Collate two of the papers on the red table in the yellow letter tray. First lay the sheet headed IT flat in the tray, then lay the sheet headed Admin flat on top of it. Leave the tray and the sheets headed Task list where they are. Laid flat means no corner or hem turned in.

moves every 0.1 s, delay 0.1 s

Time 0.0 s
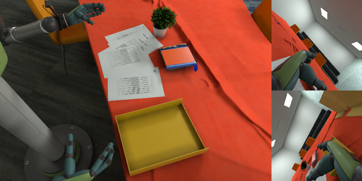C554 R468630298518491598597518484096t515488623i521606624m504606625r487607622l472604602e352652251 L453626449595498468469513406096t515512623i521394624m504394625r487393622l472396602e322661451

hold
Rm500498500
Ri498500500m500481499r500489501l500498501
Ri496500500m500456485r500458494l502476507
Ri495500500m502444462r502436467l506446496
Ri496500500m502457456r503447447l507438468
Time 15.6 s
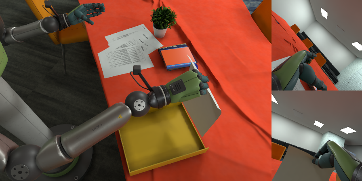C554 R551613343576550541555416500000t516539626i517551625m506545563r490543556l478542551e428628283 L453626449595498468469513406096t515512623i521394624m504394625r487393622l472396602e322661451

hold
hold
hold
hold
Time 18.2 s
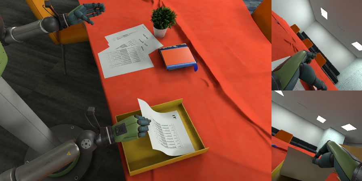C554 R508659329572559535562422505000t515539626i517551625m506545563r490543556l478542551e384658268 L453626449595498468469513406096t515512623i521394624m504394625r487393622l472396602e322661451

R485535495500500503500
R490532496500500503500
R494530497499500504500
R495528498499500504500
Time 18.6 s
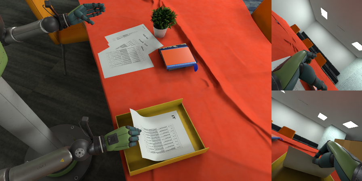C554 R502673326570562535565424506000t515539626i517551625m506545563r490543556l478542551e374663271 L453626449595498468469513406096t515512623i521394624m504394625r487393622l472396602e322661451

R496524498499500503500
R497515499
hold
R500501500
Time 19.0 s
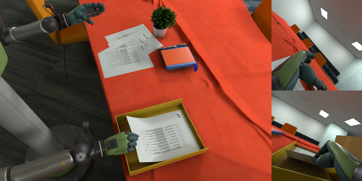C554 R499685325567566534568427507000t515539626i517551625m506545563r490543556l478542551e372664274 L453626449595498468469513406096t515512623i521394624m504394625r487393622l472396602e322661451

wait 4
Ri501489496
Rt500507497i500496498m500499503r500499502l501499502
Rt500497498i499506500m500498507r500499504l501499503
Rt500492498i499512500m500499507r500498509l501498507
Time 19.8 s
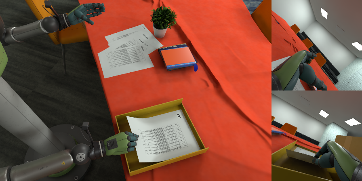C554 R499685325567566534568427507000t515539626i517551625m506544563r490543556l478542551e372664274 L453626449595498468469513406096t515512623i521394624m504394625r487393622l472396602e322661451

Rt500492499i498515500m500500506l501498506
Ri499513499m500501506r500499505
Rt500497500i499505499m500499503r500500502l500500502
Rm500500502r500500501
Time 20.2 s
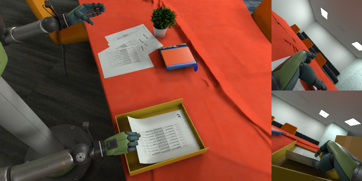C554 R499685325567566534568427507008t515531624i515563625m506544572r490541565l479539558e372664274 L453626449595498468469513406096t515512623i521394624m504394625r487393622l472396602e322661451

Ri500498500m500500501r500500501l500500501
hold
R499499500
R495497499
R490495498
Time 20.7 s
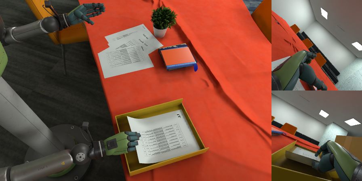C554 R499685325567566534568427507008t515530624i515563625m506543574r490541566l478539559e372664274 L453626449595498468469513406096t515512623i521394624m504394625r487393622l472396602e322661451

R488493497
R487492496
R485490495
R481488495500500499500
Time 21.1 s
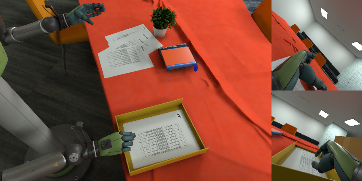C554 R493681324567566534568427507008t515530624i515563625m506543574r490541566l478539559e368663270 L453626449595498468469513406096t515512623i521394624m504394625r487393622l472396602e322661451

R478484494501500498500
R476482493501500497500
R477482493501499497500
R482484495501499497500
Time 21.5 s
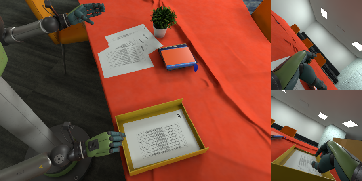C554 R484674321569564535566425506008t515530624i515563625m506543574r490541566l478539559e359662265 L453626449595498468469513406096t515512623i521394624m504394625r487393622l472396602e322661451

R490491498
hold
hold
hold
hold
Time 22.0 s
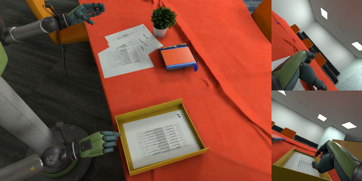C554 R480671320570562536565424506008t515530624i515563625m506543574r490541566l478539559e354661264 L453626449595498468469513406096t515512623i521394624m504394625r487393622l472396602e322661451

hold
R500500499
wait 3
Lm500503500
Li498500500m500520498r500513502l500503502
Li496500500m500547483r501546492l502524507
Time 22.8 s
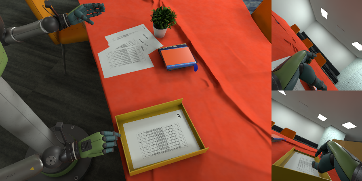C554 R480671320570562536565424506008t515530624i515563625m506543574r490541566l478539559e354661263 L453626449595498468469513406096t515512623i521394624m504395625r487393622l472396602e322661451

Li495500500m502556459r502562468l506556494
Li496500500m502541454r502552450l507562465
Lm502517466r501522455l504540454
Lr501505476l502511463
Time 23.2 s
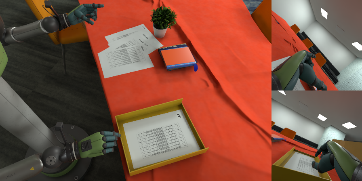C554 R480671320570562536565424506008t515530624i515563625m506543574r490541566l478539559e354661263 L453626449595498468469513406072t515512623i516395624m506455583r489459584l478459586e322661451

Lm500501495l501500487
R500500499t500498500i500502500 Lr501500498l501500498
R499496494500502500500t500492500i500508500 L499504499503501501500m500500499r500500498l500500498
R496490486500503500500t500487500i500513500e495493488 L498510499507502502500r500500498l500499497
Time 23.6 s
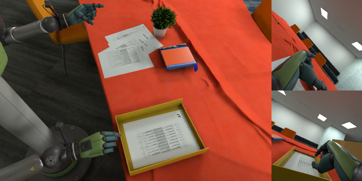C554 R480671319570562536565424506010t515529624i516564625m506543574r490541566l478539559e354661263 L453626449595498468469514406072t515512623i515395624m506457574r490460569l479462563e322661451

R492484477500504500500t500483500i500517500e491487481 L496516498511502504500r500500498
R490480471499505500500t500482500i499518500e487485480 L496521497514503505500r500500498
R489477469500505500500t500481500i500518500 L495524497516504505500
R489475467500506500500t500482500i500518500 L495525497517504506500
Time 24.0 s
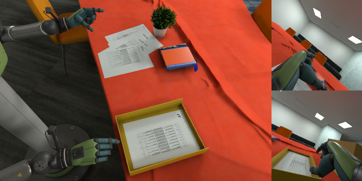C554 R476664308572562530565424502039t515510624i515584625m506544575r490541566l478539559e350656257 L451634447593510465464528411072t515512623i515395624m506456574r490460567l479461560e317658452

R489476465500506500500t500485500i500514500 L495526496517503506500
R489476466500506500500t500486499i500512499 L495525496517503506500e491493504
R490476466500506500500i500507498 L495526495517504506500e492492507
R490477468499506500500 L495525495517504506500e493493506
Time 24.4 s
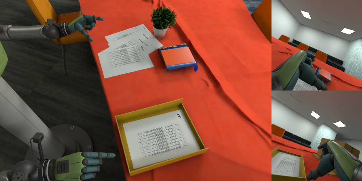C554 R472653293574562524565424495068t515490624i515603625m506544575r490541566l478539559e343648248 L449646446590528465456546423072t515512623i515395624m506456574r490460566l479461560e312655453

R491481472500505500500i500503499 L495526496517504506500e494495503
R493484477500504499500 L495525495517504506500e495495504
R496490486 L495525495517504506500
R498496495500501500500 L495526495517504506500
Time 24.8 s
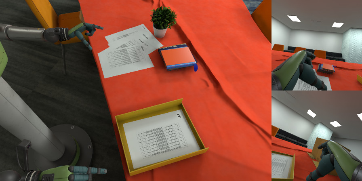C554 R468645281576562519564424491071t515488623i515604624m506544575r490541566l478539559e337640242 L446658444584544469447560440072t515512623i515395624m506456574r490460566l479461560e310652454

L495526495517504506500
L496526496517504506500
L496526495517504506500e502493516
L495526495517503507500e504492518
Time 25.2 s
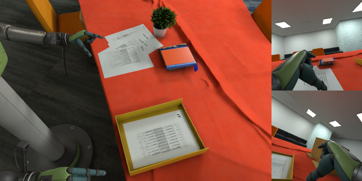C554 R468645280576562519564424491072t515488623i515605624m506544575r490541566l478539559e336639242 L444670442578558478438568460072t515512623i515395624m506456574r490460566l479461560e309651456

L495526495517503507500e505493516
L495526494517504506500e506494515
L496528495517504507500
L498529496516503508500
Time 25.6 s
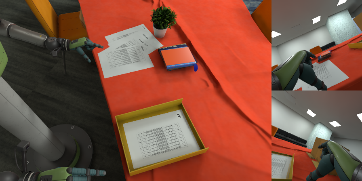C554 R468645280576562519564424491072t515488623i515605624m506544575r490541566l478539559e336639242 L442682440571570491430569481072t515512623i515395624m506456574r490460566l479461560e311648463

L503532497513501511500
L508534499509498513500
L510530502505497513500e533501520
L509524503502496512500e529501516
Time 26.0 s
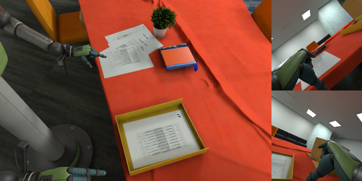C554 R468645280576562518564424491072t515488623i515605624m506544575r490541566l478539559e336639242 L443696440559581503419559492072t515512623i515395624m506456574r490460566l479461560e320648471

L506514502501497508500e519501509
Le508500504
L500500500
hold
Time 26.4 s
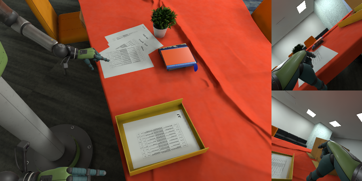C554 R468645280576562519564424491072t515488623i515605624m506544575r490541566l478539559e336639242 L445702440551586506415551491072t515512623i515395624m506456574r490460566l479461560e328648475

hold
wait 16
L502508498499500502500
L502515497499500504500
L502515497500500504500
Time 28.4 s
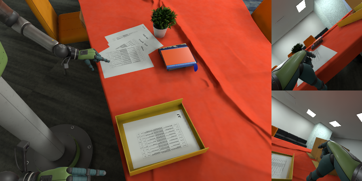C554 R468645280576562519564424491072t515488623i515605624m506544575r490541566l478539559e336639242 L446704440549587505414550490072t515512623i515395624m506456574r490460566l479461560e329649475

L501513498
L500512499500500501500
L499510499
L493506497500503499500
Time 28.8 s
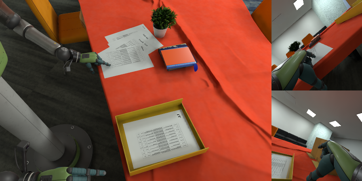C554 R468645280576562519564424491072t515488623i515605624m506544575r490541566l478539559e336639242 L446709439547588506412547490072t515512623i515394624m506456574r490460566l479461560e331651473

L486504495500505498500
L484504493500505495500
L485506493500505492500i500503501e473505475
L488506495500504490500i500504502e474507470
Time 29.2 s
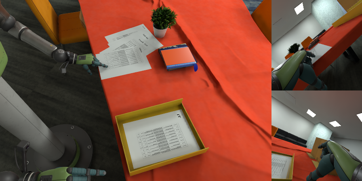C554 R468645280576562519564424491072t515488623i515605624m506544575r490541566l478539559e336639242 L441711437552585503415552496073t515512623i515392623m506456574r490460566l479461560e324652469

L489507496500503490500e482505478
L490507495500503490500i501505502e495500496
L491507495500504488500i501505502e508494516
L491507495500505488500i501505502
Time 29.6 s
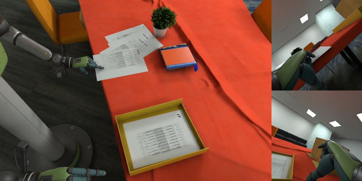C554 R468645280576562519564424491072t515488623i515605624m506544575r490541566l478539559e336639242 L437713435565576501424565500073t515512623i515393623m506456574r490460566l479461560e317653462

L492506496500504490500i501505502
L494502496500503493500
L496493498i501505502
L499488499
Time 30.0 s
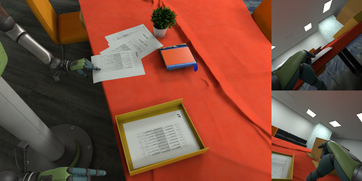C554 R468645280576562519564424491072t515488623i515605624m506544575r490541566l478539559e336639242 L435714433574567497433574503071t515512623i516395624m506456574r490460566l479461560e323651468

L500491500i499500500
Li499497499
hold
hold
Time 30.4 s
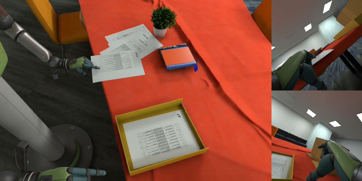C554 R468645280576562519564424491072t515488623i515605624m506544575r490541566l478539559e336639242 L434711433574567497433574503071t515512623i515396624m506456574r490460566l479461560e321650469

hold
Li500499500
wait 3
L501498501497500498500t500499501i500502501
L502495503495501497500t500493501i500507501
L502493504494501496500t500489501i500512501
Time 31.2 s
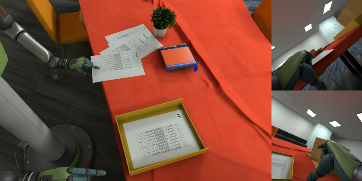C554 R468645280576562519564424491072t515488623i515605624m506544575r490541566l478539559e336639242 L435710433575566496434575502071t515512623i515396624m506456574r490460566l479461560e322650470

L501493503494501496500t500486501i500513500
L502494503495501497500i500512500
L502494503495501497500i500512500
L502494503495501496500t500497498i500513500
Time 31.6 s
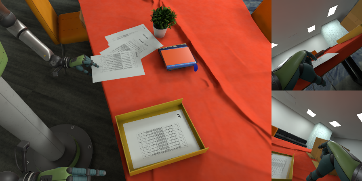C554 R468645280576562519564424491072t515488623i515605624m506544575r490541566l478539559e336639242 L436707435578562489438578497049t515497626i515411625m506456574r490460566l479461560e324648474

L502494503495501496500t500492499i500512500
L502494503494501496500t500489500i500512500
L502494503495501497500t500488500i500512500
L501496502497500498500t500489500i500512500
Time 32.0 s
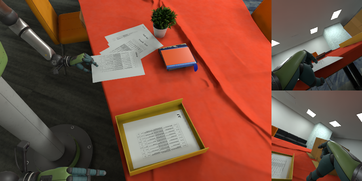C554 R468645280576562519564424491072t515488623i515605624m506544575r490541566l478539559e336639242 L437704436581556483442581491034t515490624i515426625m506456574r490460566l479461560e327647476

Lt500490500i500506500
Lt500490500i500506500
Lt500490500
Lt500489500
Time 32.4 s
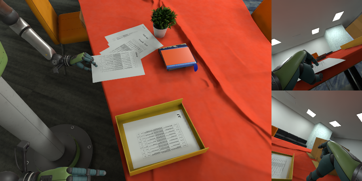C554 R468645280576562519564424491072t515488623i515605624m506544575r490541566l478539559e336639242 L437703436582554482444582489016t515478624i515436626m506456574r490460566l479461560e327647477

Lt500497499i501505498r500500499l500500499
Lt500499500i500501500l501500500
Lt500501500l501500500
Lt500495499i500503499m500500499l500500499
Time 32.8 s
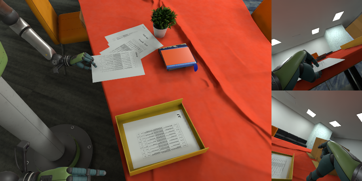C554 R468645280576562519564424491072t515488623i515605624m506544575r490541566l478539559e336639242 L437703436582554482444582489007t515471624i516441625m506456574r490460566l479461559e327647477

Lt500500501i500499500l500500499
Lt500499500i500501500m500500501l500500501
Lt500497499i500503499m500500499l501500500
Lt500497500i500500501m500500501r500500501l500500501
Lt500496500i500503500
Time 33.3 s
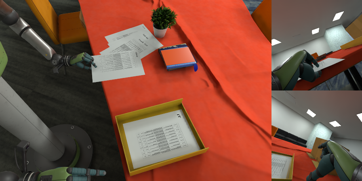C554 R468645280576562519564424491072t515488623i515605624m506544575r490541566l478539559e336639242 L437703436582554482444582489002t515467624i516443625m506456574r490460566l479461559e327647477

Li500502501
Lt500496500i501505500
Lt500496500i501505500
Lt500496500i501505499
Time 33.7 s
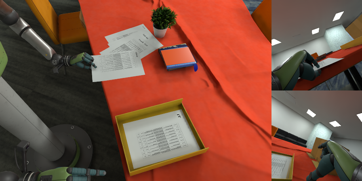C554 R468645280576562519564424491072t515488623i515605624m506544575r490541566l478539559e336639242 L437703436582554482444582489000t515464624i516446626m506456574r490460566l479461560e327647477

Lt500496500i501505499
Lt499496500i500504499
L500499500t499495500
L502492500t500494500i501505499
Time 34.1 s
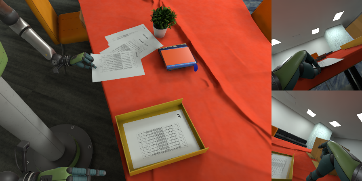C554 R468645280576562519564424491072t515488623i515605624m506544575r490541566l478539559e336639242 L437703436582554482444582489000t515461625i517448626m506456574r490460566l479461560e327647477

L504482501499500500500t500493499
L505472501498499499500t500492499i501506498e492492504
L506465502498498499500t500493497r500500499e489492503
L509458501498498499500t501489496i501510497m500500497r500500497l500500498e490491503
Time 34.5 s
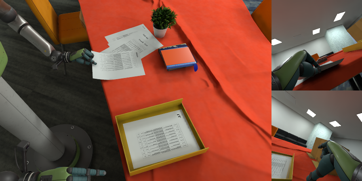C554 R468645280576562519564424491072t515488623i515605624m506544575r490541566l478539559e336639242 L439694436583553482445582487000t515461626i517448626m506456574r490460566l479461560e325644478

L512452501497498498500t501487495i502512496l501500497e491492503
L515451499497498498500m500500497r500500497
L519450498498498499500m500500497r500500497l501499497
L522452496498498499500m500500497r500500497
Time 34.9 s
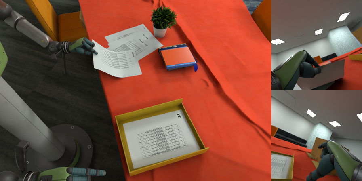C554 R468645280576562519564424491072t515488623i515605624m506544575r490541566l478539559e336639242 L445673436584551482446583482000t515461626i517449626m506456571r490460563l479461557e322641479

L524453495498499498500m500500497r500500497l500500498
L526455494m500500497r500500497l500500498e518513496
L527455493499499499500m500500497l500500498e531506509
L527456493499498499500m500500497r500499497l500499498e541498520
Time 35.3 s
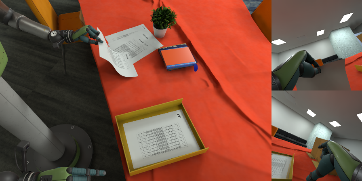C554 R468645280576562518564424491072t515488623i515605624m506544575r490541566l478539559e336639242 L456652434586548482449583479000t515461626i517449626m506456567r490460560l479460554e325646476

L527457493499499499500m500500497l500499498e546493523
L527456493498499499500m500500497l500499498e548491520
L527456493m500499498r500499499
L528457490499499500500l500499499
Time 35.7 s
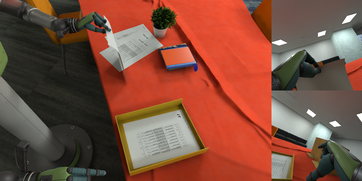C554 R468645280576562518564424491072t515488623i515605624m506544575r490541566l478539559e336640242 L466635431587547482450584477000t515461626i517449626m506456564r490460557l478459552e344644485

L529460485499499499500m500499499r499499499
L531467477499499499500r499499499
L533475469499499500500r499498499e558512476
L532484461499498500500e556515466
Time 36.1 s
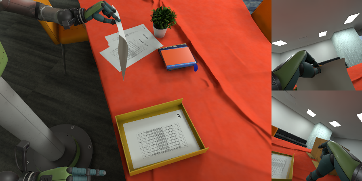C554 R468645281576562518564424491072t515488623i515605624m506544575r490541566l478539559e336640242 L481617423587546483452584475000t515461626i517449626m506455563r490458556l478458551e367644484

L530492456
L529497454500499499500
L528499455
L528500454500499500500e536507453
